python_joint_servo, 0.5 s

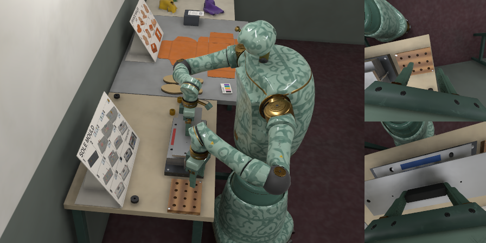R joints 79 16 -75 116 125 -135 -22, 375 -20 129, 1 1 -100, 22 98 1, 90. L joints 78 75 -63 124 131 -122 -126, 399 345 172, 1 1 -100, 59 80 1, 59. Torso joints 286. Base. Camera 632 1392 1262, -13 -78 -61, -99 13 4
right.servo_j([1.375, 0.282, -1.307, 2.023, 2.185, -2.349, -0.392])
right.gripper.move(0.090)
left.servo_j([1.361, 1.301, -1.093, 2.167, 2.279, -2.135, -2.202])
left.gripper.move(0.059)
torso.move(0.286)
base.move(0.000, 0.000, 0.000)

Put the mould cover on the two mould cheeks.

right.servo_j([1.368, 0.280, -1.306, 2.020, 2.177, -2.350, -0.404])
right.gripper.move(0.080)
left.servo_j([1.360, 1.302, -1.093, 2.169, 2.278, -2.134, -2.202])
